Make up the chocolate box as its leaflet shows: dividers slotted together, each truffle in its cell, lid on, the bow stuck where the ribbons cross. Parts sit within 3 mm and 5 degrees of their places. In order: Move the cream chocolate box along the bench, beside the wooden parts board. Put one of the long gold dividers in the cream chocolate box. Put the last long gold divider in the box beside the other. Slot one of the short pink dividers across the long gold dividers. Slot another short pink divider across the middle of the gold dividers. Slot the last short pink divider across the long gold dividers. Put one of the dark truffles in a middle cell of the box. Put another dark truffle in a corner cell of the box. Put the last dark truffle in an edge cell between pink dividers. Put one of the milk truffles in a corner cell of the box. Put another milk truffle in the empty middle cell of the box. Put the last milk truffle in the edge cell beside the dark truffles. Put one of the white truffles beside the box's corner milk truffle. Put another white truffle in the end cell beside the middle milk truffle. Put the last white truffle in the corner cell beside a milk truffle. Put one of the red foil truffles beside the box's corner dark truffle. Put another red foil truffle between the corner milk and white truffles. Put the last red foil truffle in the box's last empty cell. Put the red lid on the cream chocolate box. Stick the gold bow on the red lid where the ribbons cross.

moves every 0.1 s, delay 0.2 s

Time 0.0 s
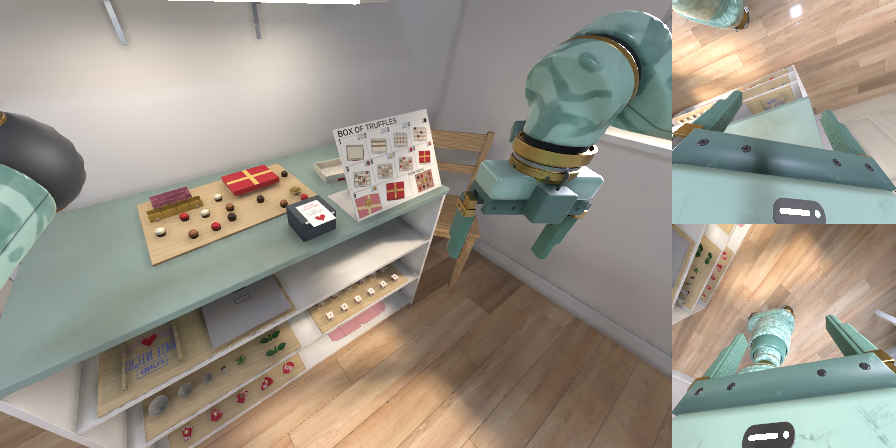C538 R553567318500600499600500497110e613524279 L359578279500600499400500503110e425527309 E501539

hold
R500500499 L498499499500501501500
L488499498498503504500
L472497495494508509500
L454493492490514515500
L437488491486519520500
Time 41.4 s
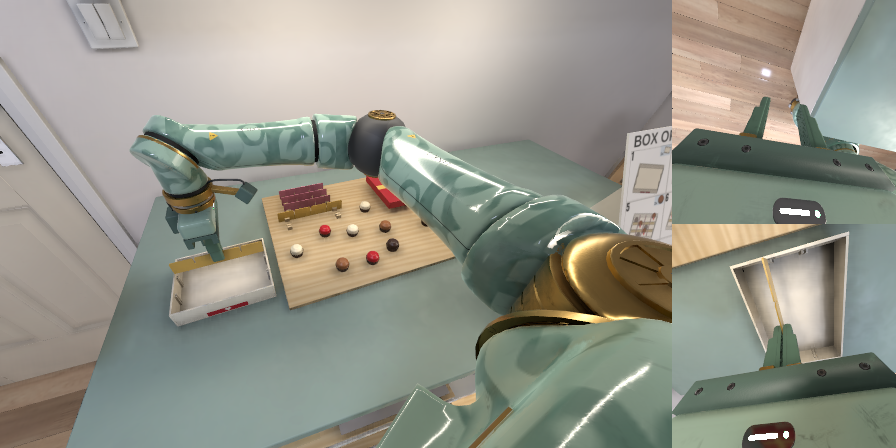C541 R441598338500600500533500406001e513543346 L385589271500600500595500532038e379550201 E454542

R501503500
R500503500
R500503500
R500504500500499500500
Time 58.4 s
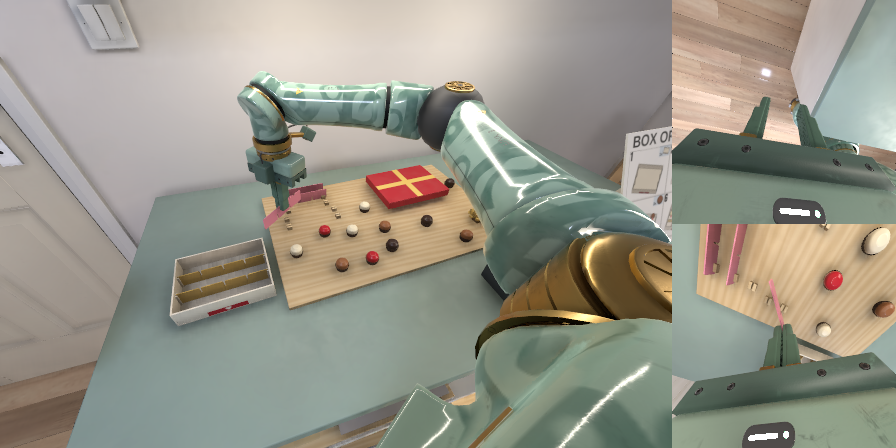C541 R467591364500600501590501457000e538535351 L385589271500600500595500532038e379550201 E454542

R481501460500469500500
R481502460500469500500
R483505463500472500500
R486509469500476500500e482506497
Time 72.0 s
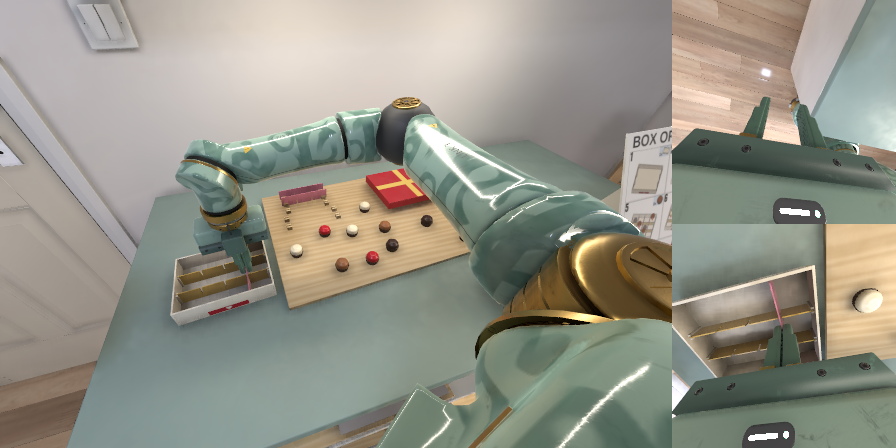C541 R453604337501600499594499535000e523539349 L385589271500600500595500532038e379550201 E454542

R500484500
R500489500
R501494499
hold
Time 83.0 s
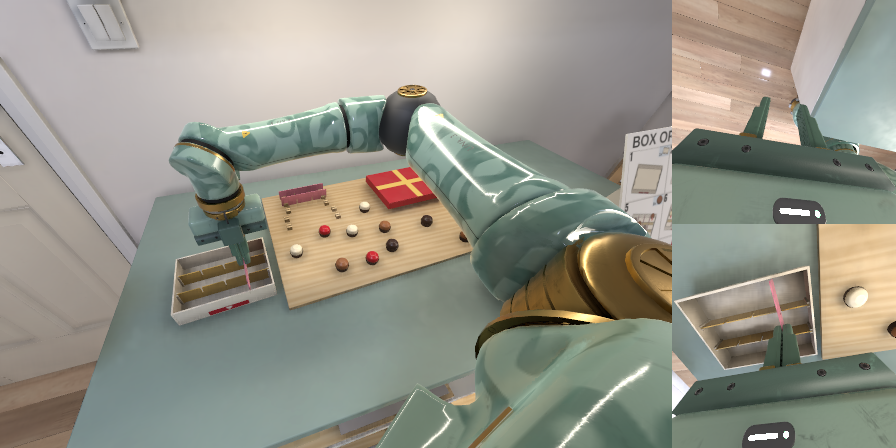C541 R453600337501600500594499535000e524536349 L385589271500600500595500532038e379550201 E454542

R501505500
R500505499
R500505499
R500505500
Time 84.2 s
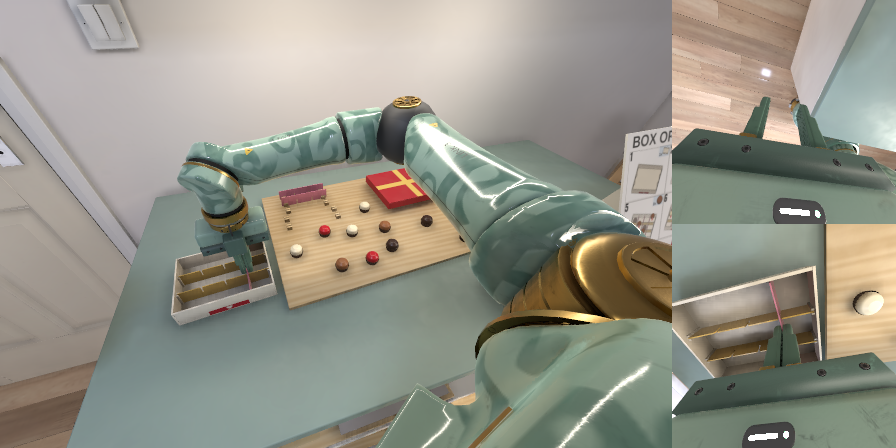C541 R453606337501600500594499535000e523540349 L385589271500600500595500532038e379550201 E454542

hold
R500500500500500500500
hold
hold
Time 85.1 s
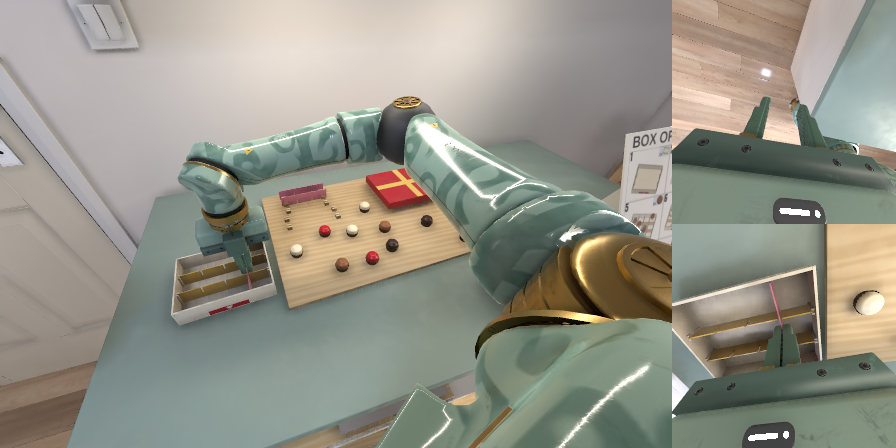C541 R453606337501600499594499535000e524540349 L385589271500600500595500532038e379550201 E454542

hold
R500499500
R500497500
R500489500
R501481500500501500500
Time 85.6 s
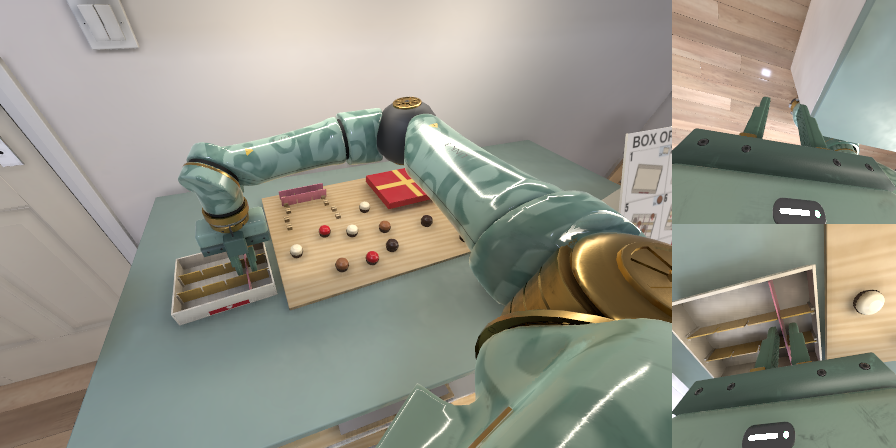C541 R453606337501600499594499535016e524539349 L385589271500600500595500532038e379550201 E454542

R502477502500504500500
R503478507500508500500
R508484519500516500500
R512489530500524500500
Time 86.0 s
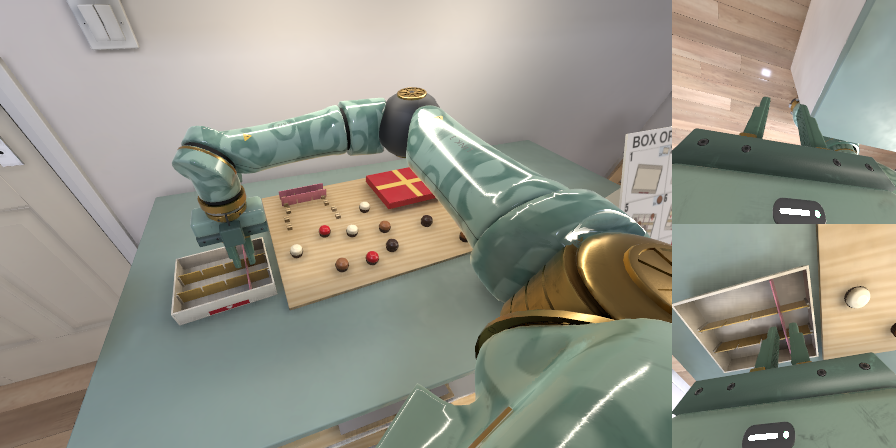C541 R454598338501600499595500531016e525535349 L385589271500600500595500532038e379550201 E454542

R515494536500528500500
R516497539500529500500
R516499540501529500500
R516499541501530500500
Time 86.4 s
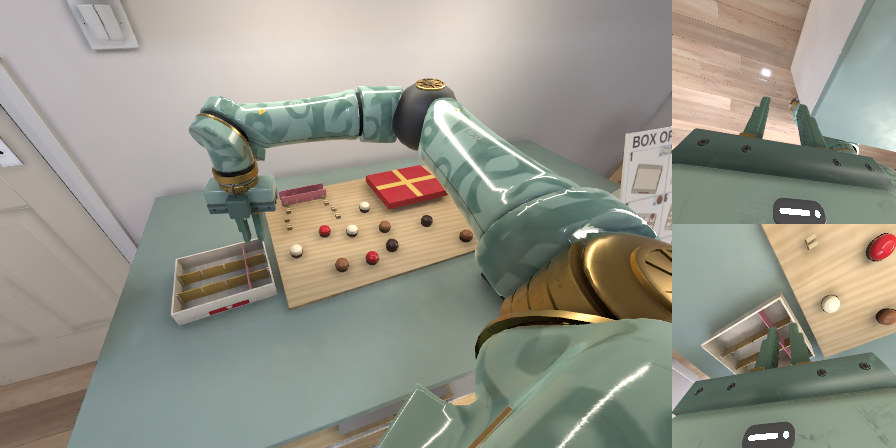C541 R459594352500600499600499495016e532534350 L385589271500600500595500532038e379550201 E454542

R516499540500530500500
R516499540500530500500
R516499540501530500500
R515499539501529500500
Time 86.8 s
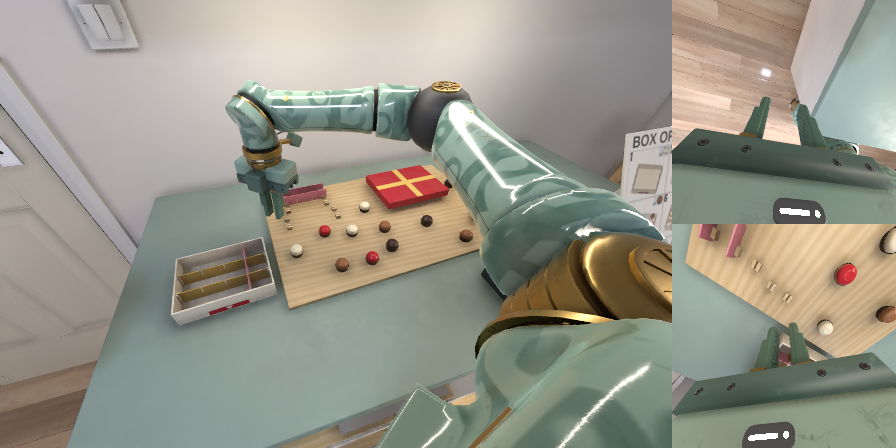C541 R467594370500600499587499451016e536536351 L385589271500600500595500532038e379550201 E454542

R515500539501529500500
R515500537501528500500
R513501532501524500500
R509503526501519500500
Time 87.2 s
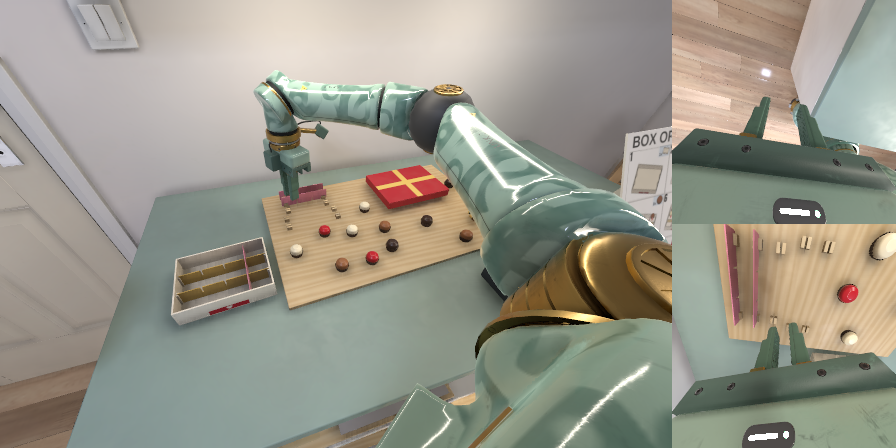C541 R474594387500600499556499417016e536537351 L385589271500600500595500532038e379550201 E454542

R506504517501512500500
R503505508501506500500
hold
R500500500500501500500
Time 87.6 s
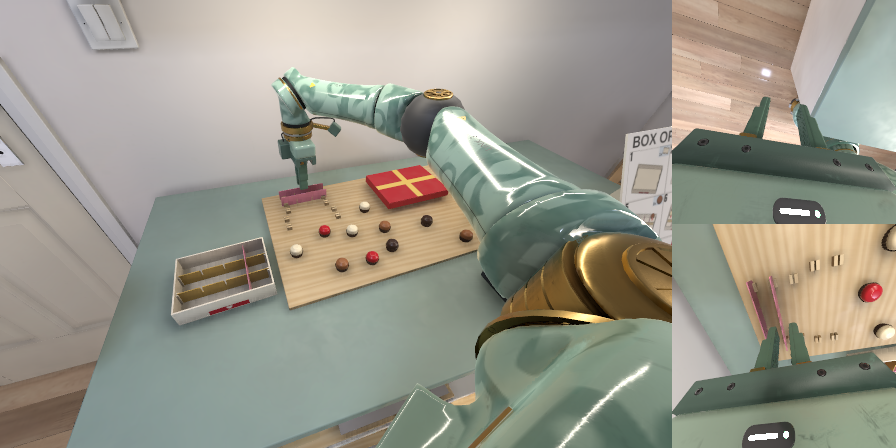C541 R478596397501600500534500406016e533538351 L385589271500600500595500532038e379550201 E454542

hold
hold
hold
R500505500501500501500
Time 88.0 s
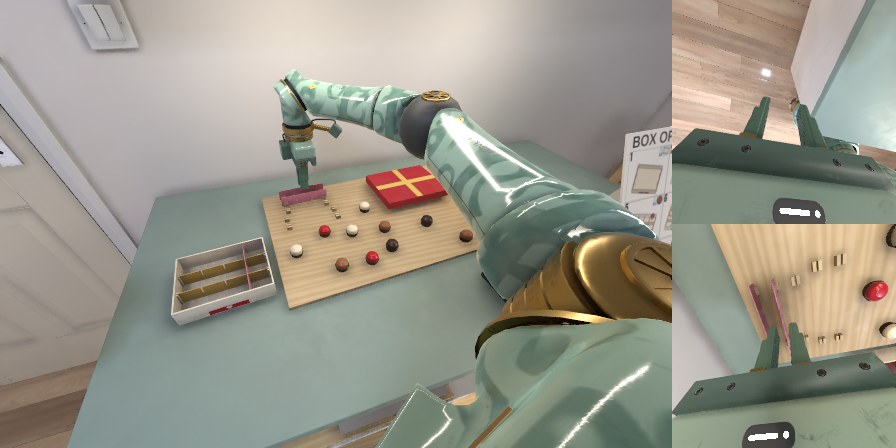C541 R478597397501600500532500405016e533538351 L385589271500600500595500532038e379550201 E454542

R499511501
R499515501
R499515501
R500512500
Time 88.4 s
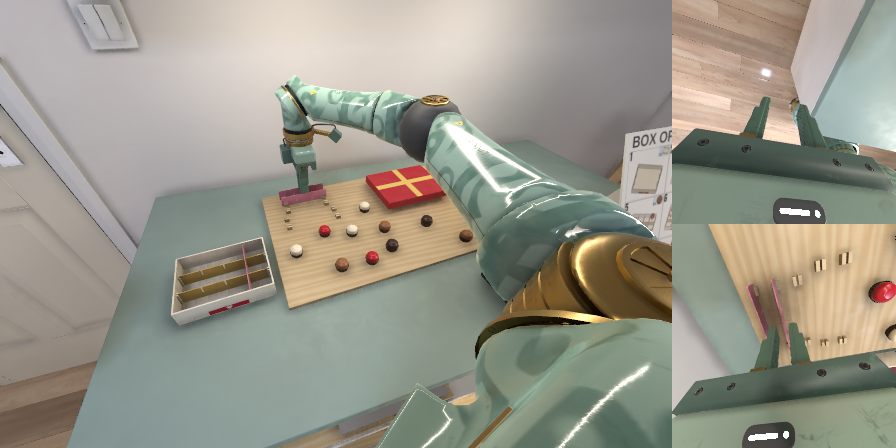C541 R477601398500600501532501405016e533540351 L385589271500600500595500532038e379550201 E454542

R501507499
R501504499
hold
hold
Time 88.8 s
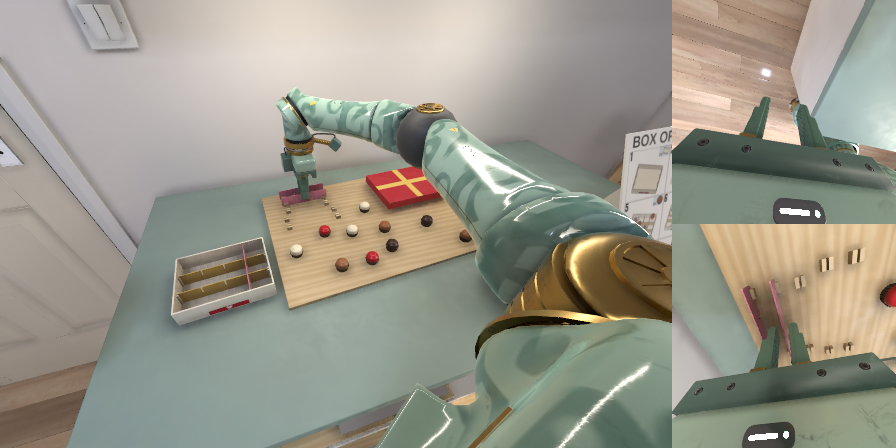C541 R478605398500600501532501405016e533543351 L385589271500600500595500532038e379550201 E454542

hold
R500499500500500500485
hold
hold
hold
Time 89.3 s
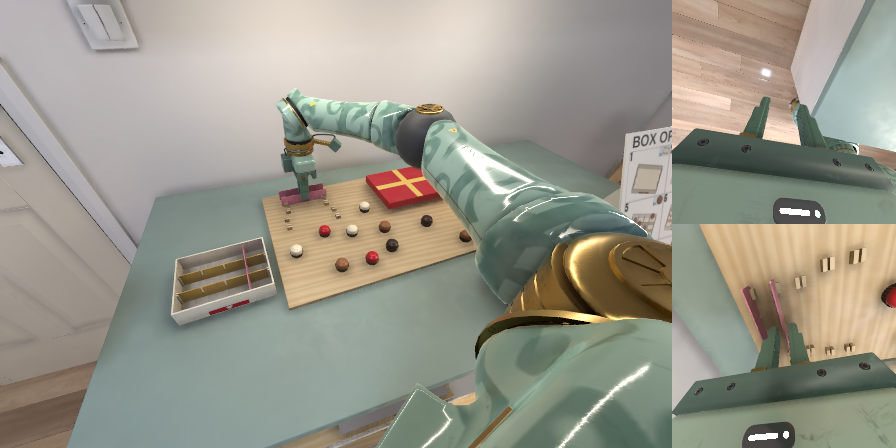C541 R477605398500600500532500405001e532543351 L385589271500600500595500532038e379550201 E454542

R501493500
R501484500
R498476494500494501500
R493472484500484500500
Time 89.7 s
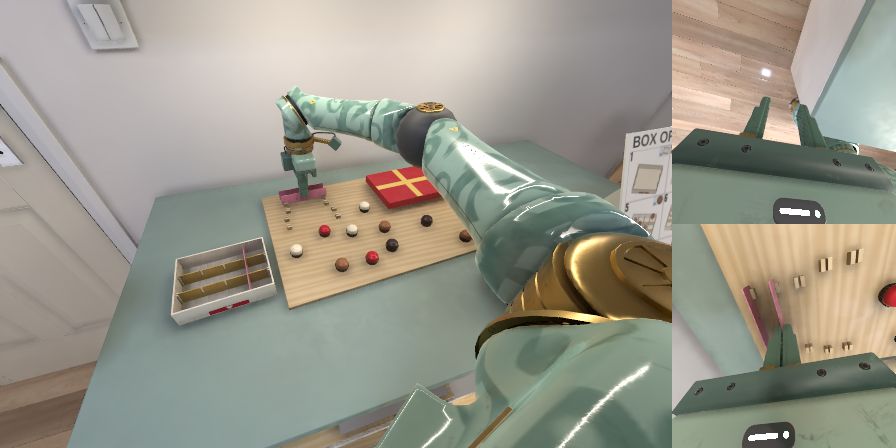C541 R478602398500600500532500405000e533541351 L385589271500600500595500532038e379550201 E454542

R487475472500476500500
R481484461500472500500
R478491454500469500500
R476496452500468499500
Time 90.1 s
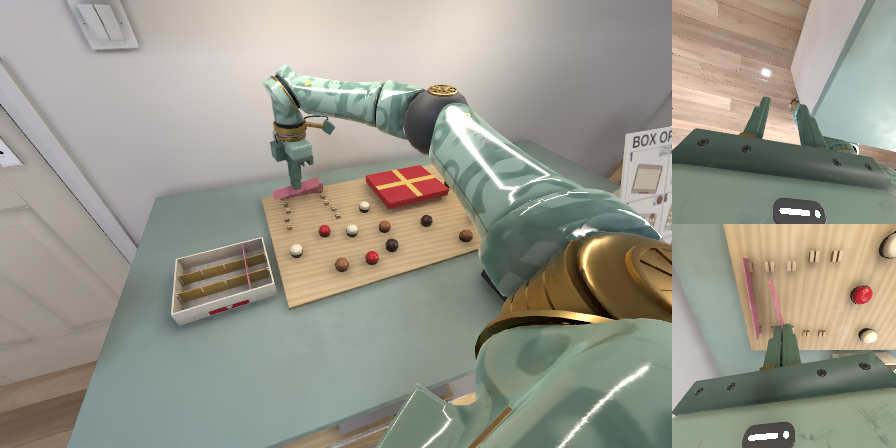C541 R472592387499600500561501420000e535535351 L385589271500600500595500532038e379550201 E454542

R476499451500468499500
R476500451500469500500
R476500452500469500500
R476500452500469500500
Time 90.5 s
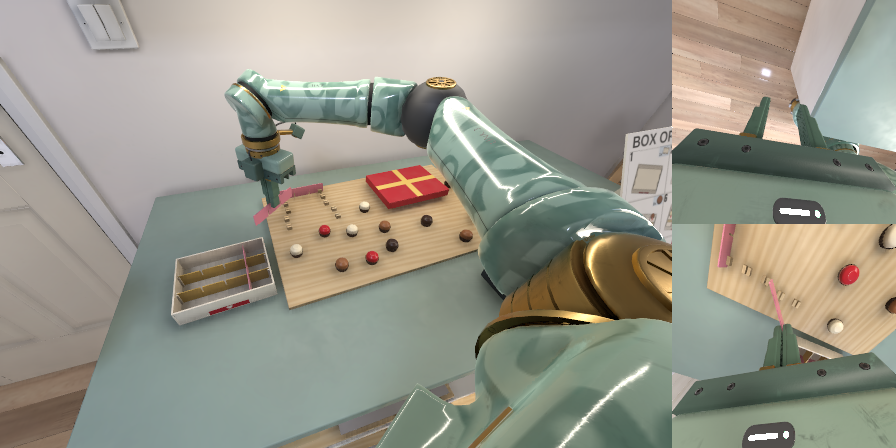C541 R461591366500600501591501458000e532533350 L385589271500600500595500532038e379550201 E454542

R476501452500469500500
R477502452500469500500
R479505455500471500500
R482509463499475500500
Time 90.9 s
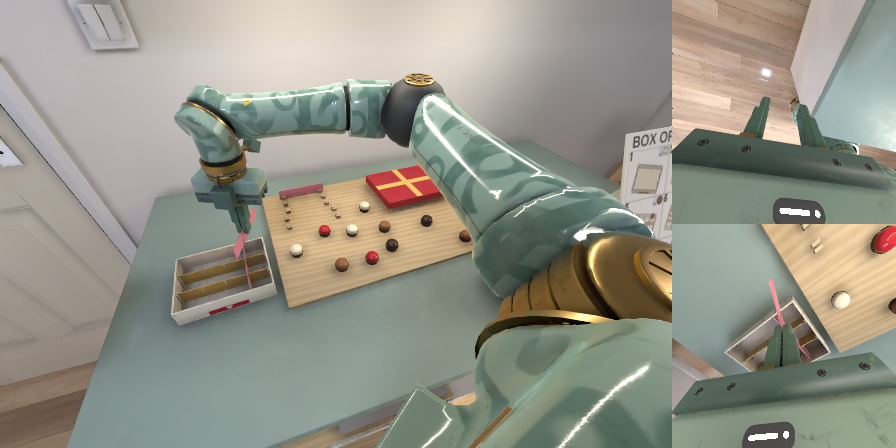C541 R449592345500600501600500505000e522532348 L385589271500600500595500532038e379550201 E454542

R487512475499481500500
R494512488500489500500
R499508496500495500500
R501503499
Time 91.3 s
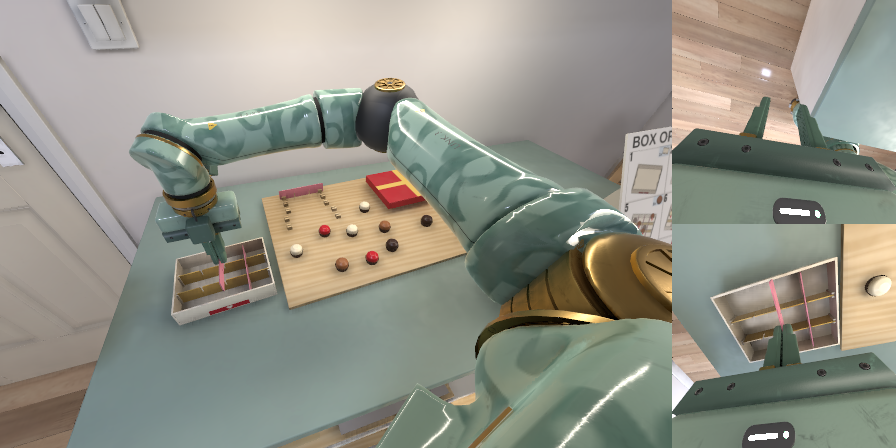C541 R443597334500600500594500534000e515534346 L385589271500600500595500532038e379550201 E454542

hold
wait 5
R500500500
R499501500
R499501500500500499500
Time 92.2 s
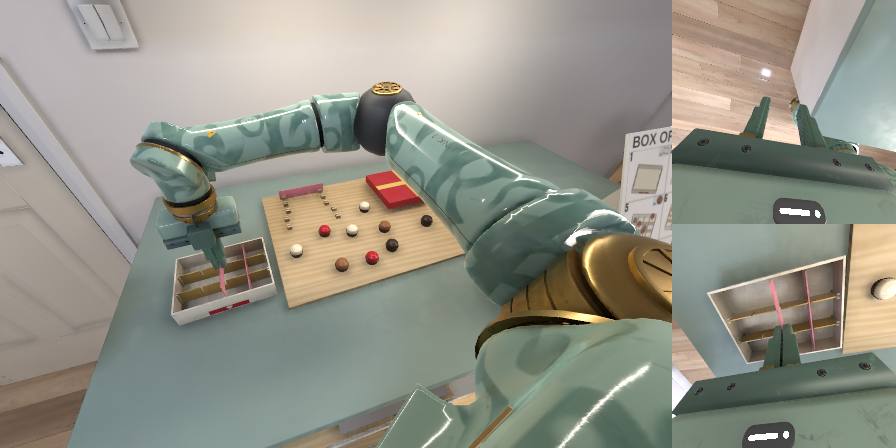C541 R443598334500600500594500535000e515534346 L385589271500600500595500532038e379550201 E454542

R500501500
hold
R501500500
R501501500
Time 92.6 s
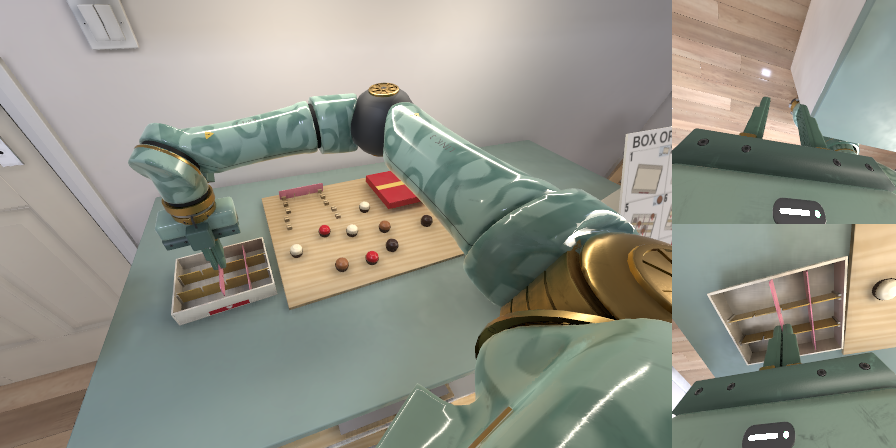C541 R443599334501600500594499535000e514535346 L385589271500600500595500532038e379550201 E454542

R500502500
R500503500e499505500
R500504500e499506500
R501504500
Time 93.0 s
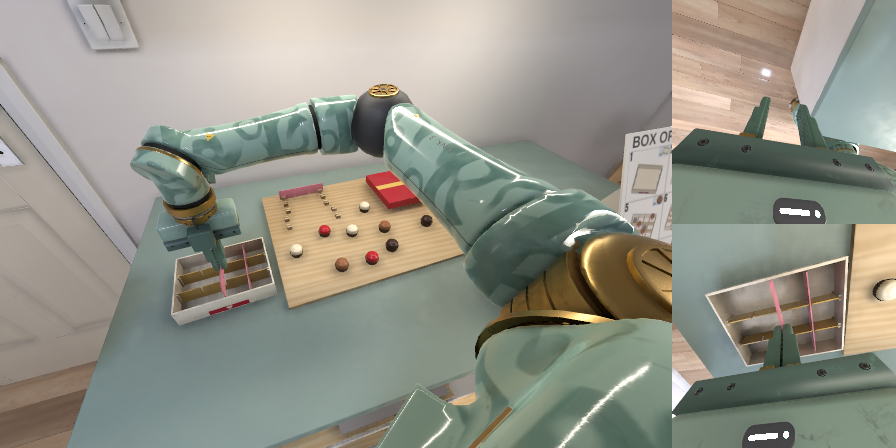C541 R443599334501600500594499535000e514536346 L385589271500600500595500532038e379550201 E454542

R501504499
R501505499
R500505500
R500505500
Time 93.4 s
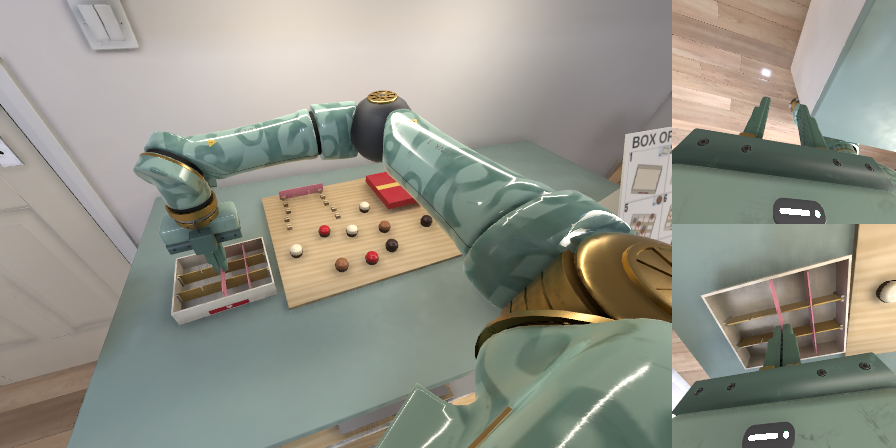C541 R443602334501600500594499535000e514537346 L385589271500600500595500532038e379550201 E454542

R500505499
R500505499
R501505500
R501505500
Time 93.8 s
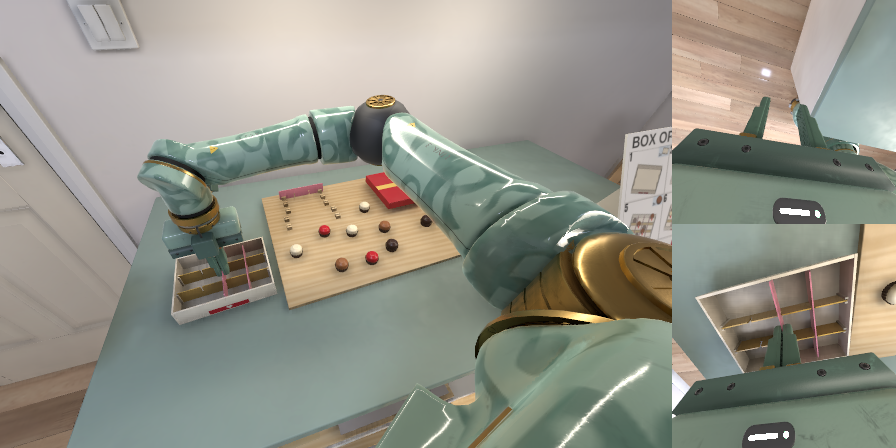C541 R443604334501600500594499535000e513539346 L385589271500600500595500532038e379550201 E454542

R501504500
R500503500
R500503500
R500503499
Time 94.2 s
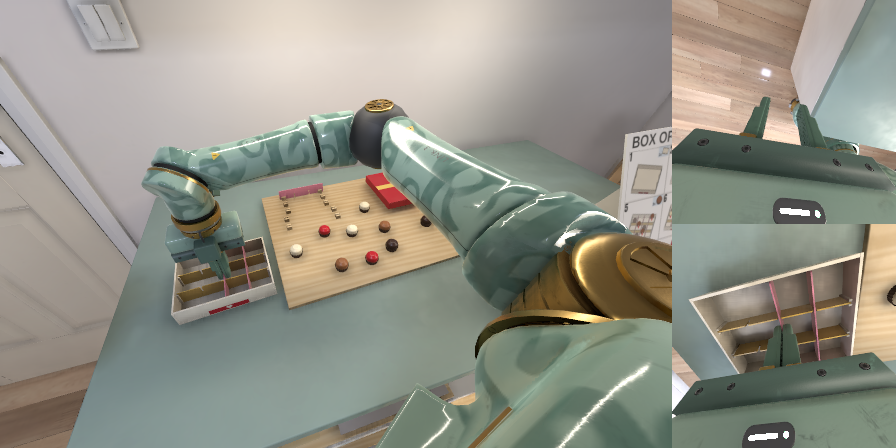C541 R443607334501600500594499535000e513540346 L385589271500600500595500532038e379550201 E454542

R500504499
hold
R500500500500500500500
hold
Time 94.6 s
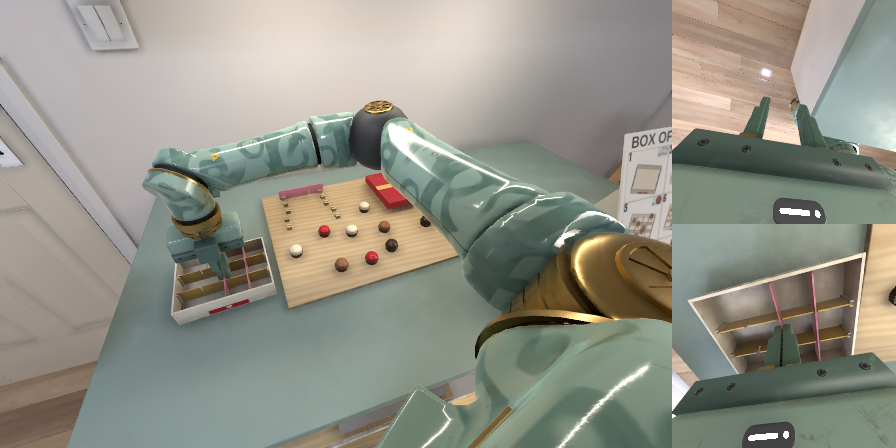C541 R443607334501600499594499535001e513540346 L385589271500600500595500532038e379550201 E454542

hold
hold
hold
hold
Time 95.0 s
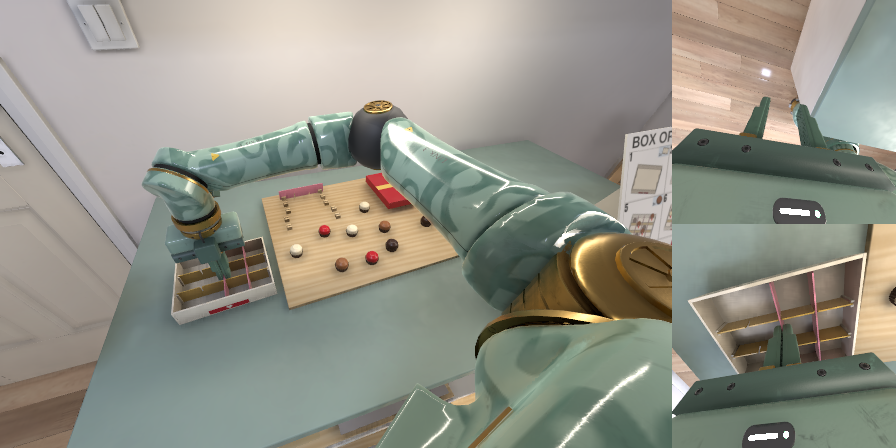C541 R443607334501600499594499535000e513540346 L385589271500600500595500532038e379550201 E454542

R501500499501500500515
hold
hold
hold
hold
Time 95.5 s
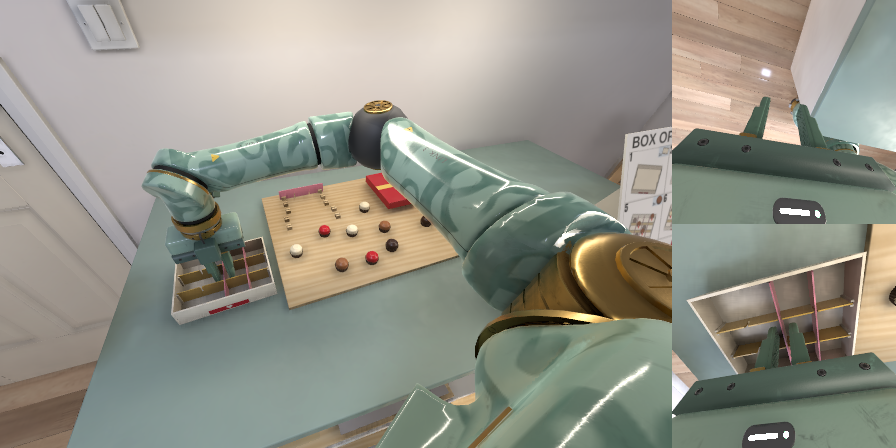C541 R443607334501600500594499535016e513540346 L385589271500600500595500532038e379550201 E454542

R501493500
R501484500
R501478501500502501500
R503476504500505501500
R508479516500512500500
